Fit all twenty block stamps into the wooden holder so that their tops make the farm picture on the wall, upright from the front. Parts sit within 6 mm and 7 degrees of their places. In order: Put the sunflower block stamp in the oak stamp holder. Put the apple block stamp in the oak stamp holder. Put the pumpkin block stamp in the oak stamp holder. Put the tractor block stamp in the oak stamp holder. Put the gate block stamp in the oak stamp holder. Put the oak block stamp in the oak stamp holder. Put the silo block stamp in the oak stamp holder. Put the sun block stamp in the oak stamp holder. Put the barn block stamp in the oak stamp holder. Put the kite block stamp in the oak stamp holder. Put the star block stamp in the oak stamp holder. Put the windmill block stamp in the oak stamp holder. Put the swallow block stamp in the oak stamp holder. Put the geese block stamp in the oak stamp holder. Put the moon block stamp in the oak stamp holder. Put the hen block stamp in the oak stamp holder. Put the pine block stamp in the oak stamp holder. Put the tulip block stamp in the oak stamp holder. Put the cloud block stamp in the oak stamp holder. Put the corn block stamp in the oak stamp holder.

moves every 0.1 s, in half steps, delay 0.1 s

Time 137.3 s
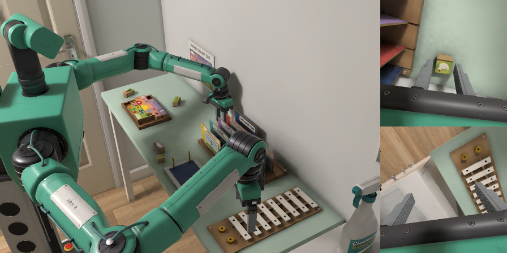C535 R526701430499600500485500599110e455665373 L522748610500600500445500584037e437680647

L497498500
hold
L497492500
L497462500
L493432502500500500490
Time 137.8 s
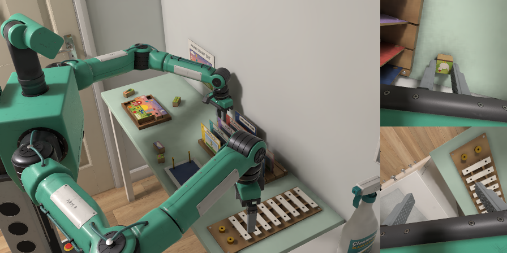C535 R526701430499600500485500599110e455665373 L522748610500600500445500584026e437680647

L474432509
L451450519500502500500e466472531
L422472534
L399486543500504500500
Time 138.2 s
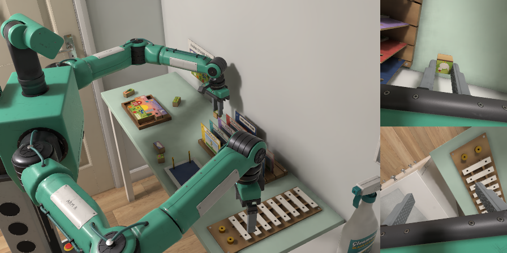C535 R526701430499600500485500599110e455665373 L517735613500600500446500584026e432674652

L388496547
L385498547500504500500
L386500546
L386500546499502502500
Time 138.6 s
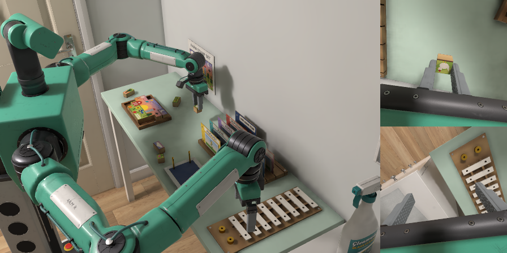C535 R525701431499600500485500599110e455665373 L494734622501600500448500585026e411673664

L388500547500504503500
L386500548
L385500547500504500500
L386498546
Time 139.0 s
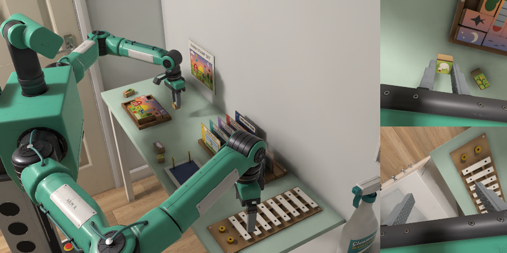C535 R526701431499600500485500599110e455665373 L470734632500600500450500586026e385671672

L386498546499502502500
L389498545500504503500
L389498545502504501500e379480485
L386498546e376484474
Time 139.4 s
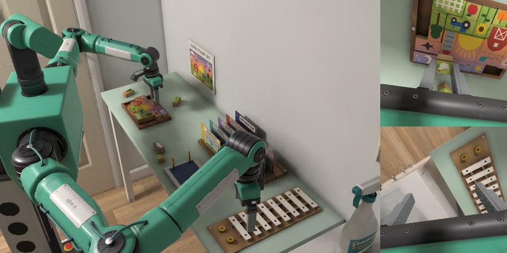C535 R525701431499600500485500599110e455665374 L445734642500600500452500588026e358666672

L386498546500502500500e377482463
L390500544500504500500e385480456
L411510535e413484461
L440516525502502501500e447488474
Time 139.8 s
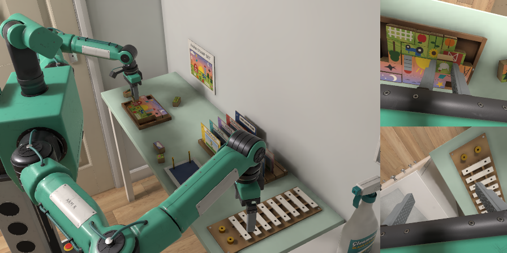C535 R525701431499600500485500599110e455665374 L421734652501600500454501589026e330662664

L467512514e479490488
hold
hold
hold
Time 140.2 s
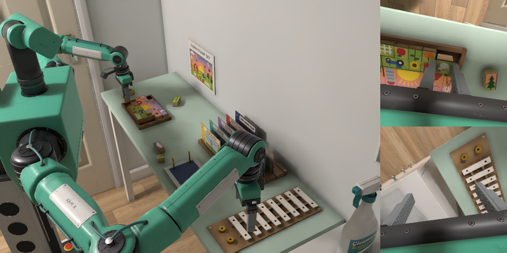C535 R526701431499600500485500599110e455665374 L413737656500600500455500589026e322660660

hold
hold
hold
L500498497
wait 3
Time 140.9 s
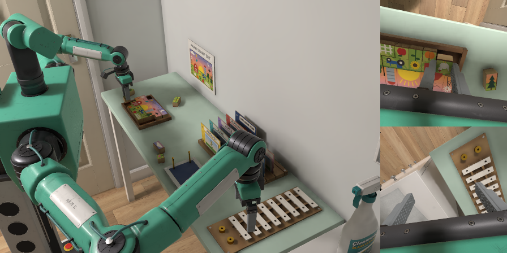C535 R526701431499600500485500599110e455665374 L413737656500600500455500589026e323660660

L500510500
L500520500
L500524500
L500522500498502499500
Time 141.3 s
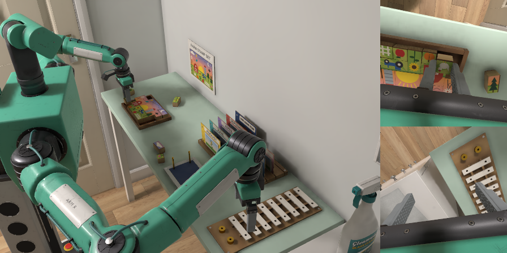C535 R526701431499600500485500599110e455665374 L413740656500600500455500589026e323660660

L503516500
L506510499500500500500
L504508498
L501510498
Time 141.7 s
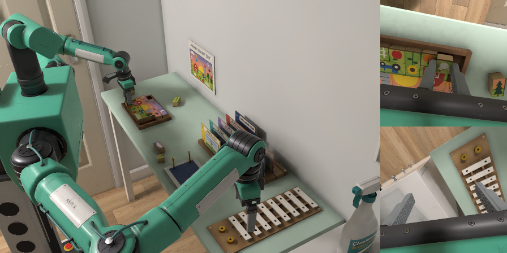C535 R525701431499600500485500599110e455665374 L414743656500600500455500589026e325660662

L500508500
hold
L498500499
hold
hold
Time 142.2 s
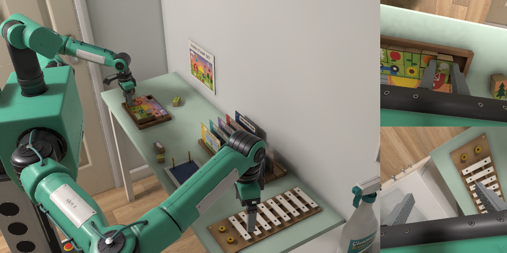C535 R525701431499600500485500599110e455665374 L415745656500600500455500589026e327660662

hold
L497498500500500500510
L497498500500500500504
hold
hold
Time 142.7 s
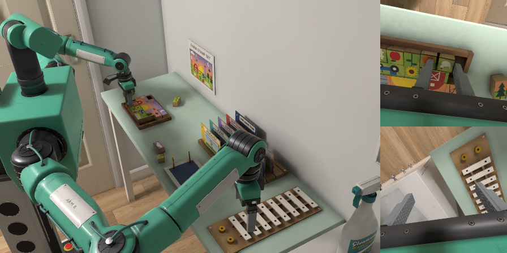C535 R525701431499600500485500599110e455665374 L415745656500600500455500589033e326660662

L498492499
L498478499
L497470513500514500500
L493470536500538500500e487502494
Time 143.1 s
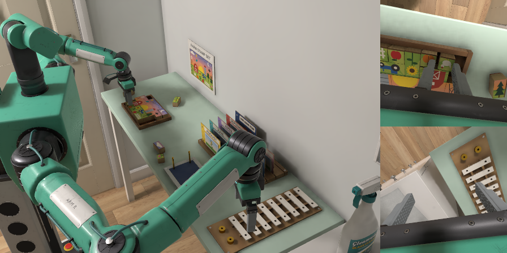C535 R526701431499600500485500599110e455665374 L415743656500600500455500589030e326659662

L487478565500564500500e485502493
L484490588500586500500e491502495
L482496600502598501535e498504499
L483498601503602500500
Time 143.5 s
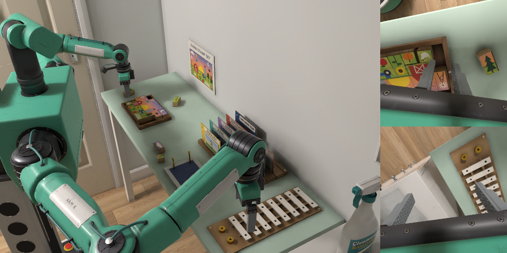C535 R525701431499600500485500599110e455665374 L412739669500600499498501600030e323660660

L484506591503592500500
L487518572503574500500
L491520545502548501500
L495510519500522500500
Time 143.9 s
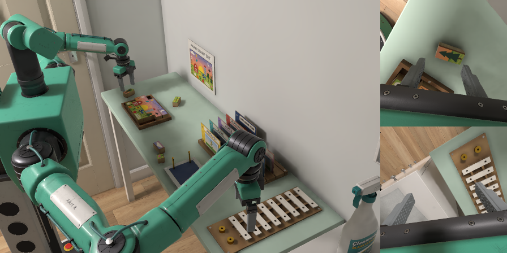C535 R525701431499600500485500599110e455665374 L409741689500600500560500580065e324659661

hold
hold
hold
hold
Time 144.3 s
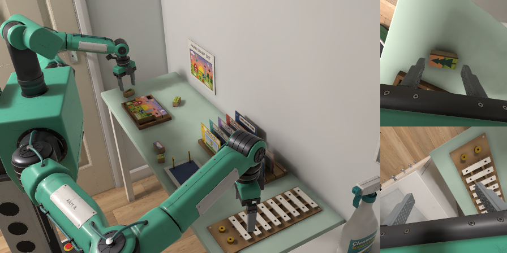C535 R525701431499600500485500599110e455665374 L409742691500600499568500573065e325659661

L500518497
L501534496502500501500
L501528498
L498512499500500500482
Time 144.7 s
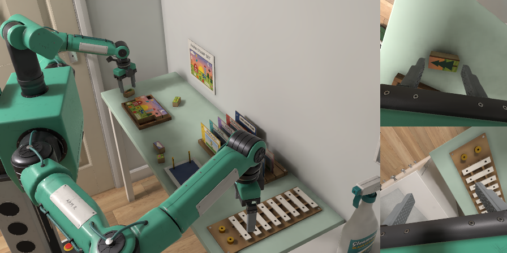C535 R525701431499600500485500599110e455665374 L409746691500600500568500574065e326660662

L498500499
hold
hold
L498492499e496508499
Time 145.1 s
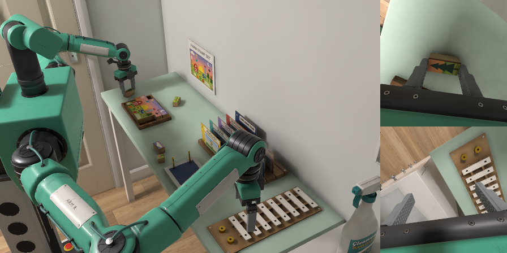C535 R525701431499600500485500599110e455665374 L409748691500600500568500574054e327660662

L498464499501500498490
L499436494501496498500
L508434475500474500500
L520450451500448500500
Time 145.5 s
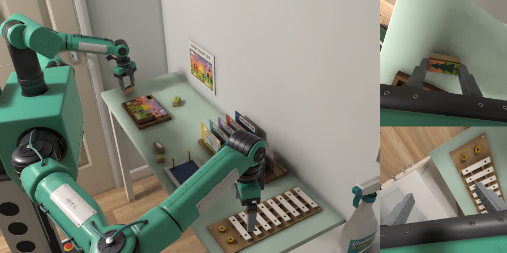C535 R525701431499600500485500599110e455665374 L409741691500600500567500574054e324660661

L532472430500422500500e510504506
L538488417498406499500e518508510
L542496413498398499500e527508515
L540498411498396499500e536508517
